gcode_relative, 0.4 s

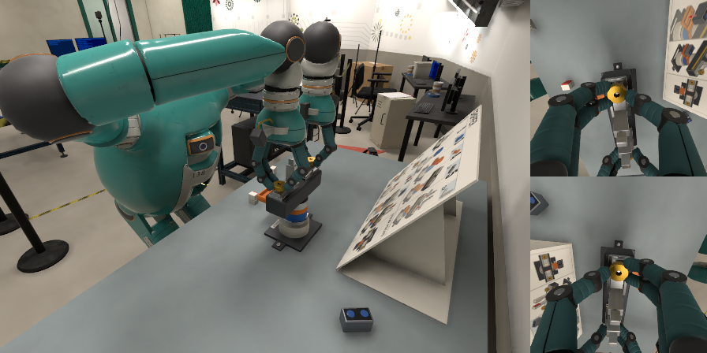R 484 -199 170, 0 0 -100, -100 4 0, 16, tips 0 -19 144, 12 14 145, -12 15 145. L 509 -72 169, 0 0 -100, 93 -36 0, 15, tips 0 16 145, 12 -18 146, -12 -14 145. Base. Camera 651 -602 433, -38 78 -50, 90 43 -2

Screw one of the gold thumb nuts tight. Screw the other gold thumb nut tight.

T1 G91 G1 X-0.5 Y-1.3 Z-0.8 A-0.1 B-0.4 C-33.1 S18.3
T1 M100 (thumb) 0.0 -13.5 4.7
T1 M100 (index) 0.0 9.1 2.8
T1 M100 (middle) 0.0 9.5 3.2
T2 G91 G1 X-0.4 Y-1.9 Z0.2 A0.0 B0.2 C-33.1 S17.5
T2 M100 (thumb) 0.0 15.0 5.1
T2 M100 (index) 0.0 -13.0 4.5
T2 M100 (middle) 0.0 -8.6 2.5
